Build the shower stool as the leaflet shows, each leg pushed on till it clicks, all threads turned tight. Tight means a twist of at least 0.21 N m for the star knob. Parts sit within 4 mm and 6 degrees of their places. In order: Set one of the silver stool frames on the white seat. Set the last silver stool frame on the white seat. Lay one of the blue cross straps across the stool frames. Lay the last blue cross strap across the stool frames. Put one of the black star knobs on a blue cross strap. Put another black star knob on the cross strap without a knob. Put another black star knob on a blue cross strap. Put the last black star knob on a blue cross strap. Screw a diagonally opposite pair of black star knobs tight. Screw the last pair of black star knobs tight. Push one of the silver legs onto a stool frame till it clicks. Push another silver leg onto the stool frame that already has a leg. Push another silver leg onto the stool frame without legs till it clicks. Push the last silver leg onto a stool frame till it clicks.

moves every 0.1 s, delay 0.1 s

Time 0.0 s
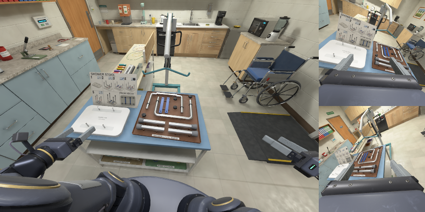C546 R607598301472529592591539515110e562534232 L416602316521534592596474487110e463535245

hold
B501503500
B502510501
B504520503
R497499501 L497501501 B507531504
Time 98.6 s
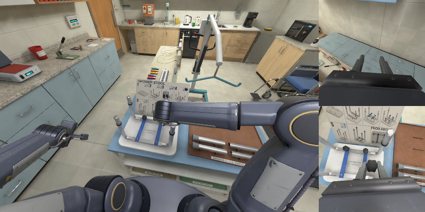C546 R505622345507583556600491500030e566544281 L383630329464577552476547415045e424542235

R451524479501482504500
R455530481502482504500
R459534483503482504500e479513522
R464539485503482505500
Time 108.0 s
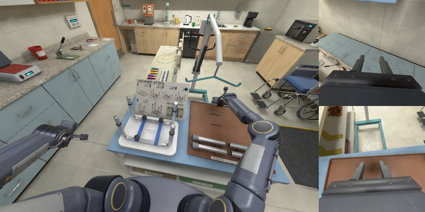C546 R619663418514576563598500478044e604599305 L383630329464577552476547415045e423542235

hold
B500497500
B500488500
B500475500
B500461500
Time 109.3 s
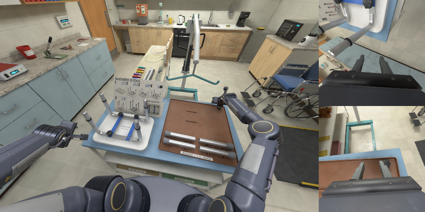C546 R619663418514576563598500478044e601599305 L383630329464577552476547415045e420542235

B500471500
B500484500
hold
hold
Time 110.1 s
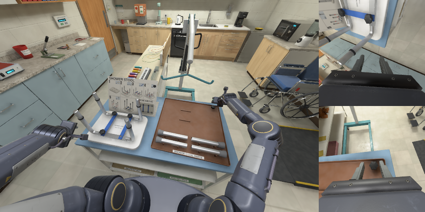C546 R619663418514576563598500478044e604599305 L383630329464577552476547415045e423542235

hold
R501508500
R502517501
R504522502
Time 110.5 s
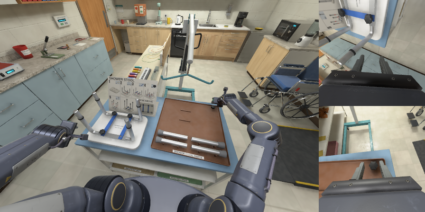C546 R620665418514576563598500478044e604600305 L383630329464577552476547415045e423542235

R504522502
R503522502
R501520503501500500500
R501517503
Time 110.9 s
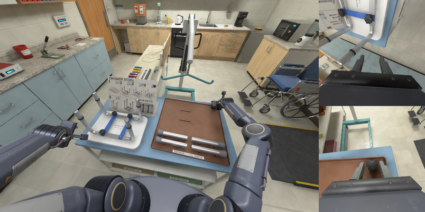C546 R621675420514576563598500478044e603607307 L383630329464577552476547415045e423542235

R501516503
R500509501
R500502500
hold
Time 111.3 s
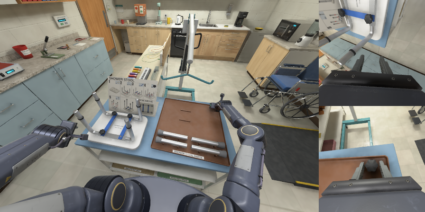C546 R621680421514576564598500478044e602613309 L383630329464577552476547415045e423542235

R500499499500500500460
R499499499500500500460
R499499499500500500460
hold
R500499499500500500461
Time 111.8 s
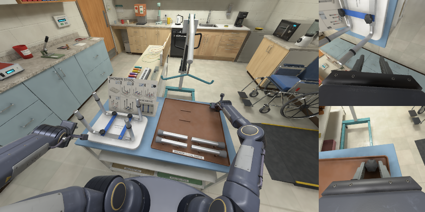C546 R621680421514576564598500478032e602613309 L383630329464577552476547415045e423542235

hold
hold
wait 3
R500489499
R500479499
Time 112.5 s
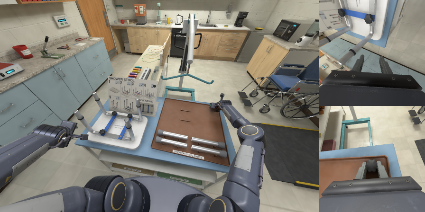C546 R621680421514576563598500478031e602613309 L383630329464577552476547415045e423542235

R499471499
R499470499
R500474499
R500481499
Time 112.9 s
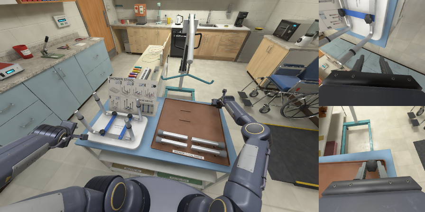C546 R621668421514576564598500478031e602607308 L383630329464577552476547415045e423542235

R500490499
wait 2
R500499499
hold
B500503500
B500512500
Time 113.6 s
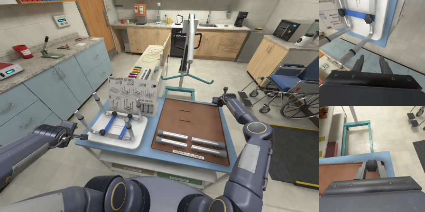C546 R621665421514576564598500478031e602605307 L383630329464577552476547415045e423542235

B500526500
B500539500
B500549500
B500556500
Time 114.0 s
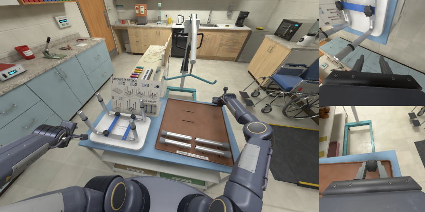C546 R621665421514576564598500478031e601604308 L382630329464577552476547415045e422542235

R500499499 B500561500
B500565500
B500562500
B500557500
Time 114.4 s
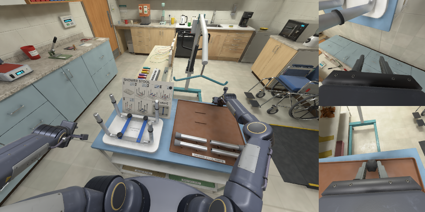C546 R621665421514576564598500478031e602605307 L383630329464577552476547415045e423542235

B500551500
B500541500
B500528500
B500515500
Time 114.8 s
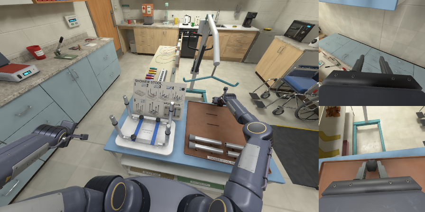C546 R622665421515576563598499478031e603605307 L383631329464577552476547415045e424542235

hold
hold
hold
hold
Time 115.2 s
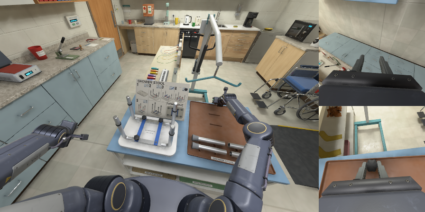C546 R621665421514576564598500478031e602605307 L383630329464577552476547415045e423542235

hold
hold
hold
R491491493
